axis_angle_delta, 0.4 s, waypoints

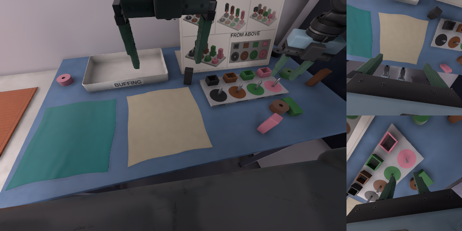R 501 -428 90, 1 0 -100, -49 -87 0, 47. L 431 -29 225, 0 0 -100, 0 -100 0, 110. Base. Camera 209 -10 363, 54 -7 -84, -14 -99 0

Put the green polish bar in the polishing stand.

right position: -3.9 -1.5 -1.6; rotation: 0.01 0.01 -1.00 27.9; gripper: 7.6
